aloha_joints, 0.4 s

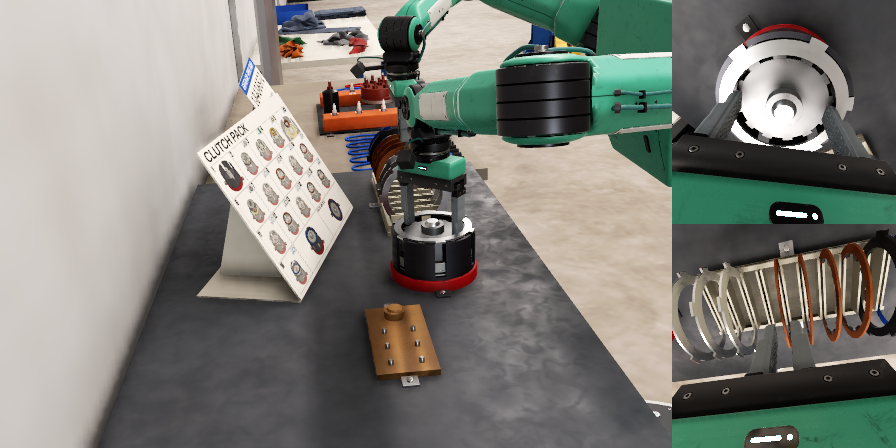R joints 118 54 -120 118 -78 77 -122, 507 -265 1024, 0 1 -100, 0 -100 -1, 16. L joints 98 27 -105 110 -87 77 -53, 505 59 956, -1 1 -100, 71 -71 -1, 90. Torso joints 644. Camera 699 1196 1450, -2 -92 -39, -100 5 -7
[1.710, 0.466, -1.833, 1.922, -1.519, 1.351, -0.924, 0.82, 2.066, 0.937, -2.093, 2.051, -1.360, 1.337, -2.127, 0.14, 0.644]

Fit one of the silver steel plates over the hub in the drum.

[1.704, 0.465, -1.837, 1.921, -1.527, 1.346, -0.921, 0.84, 2.024, 0.935, -2.105, 2.055, -1.402, 1.303, -2.115, 0.14, 0.644]
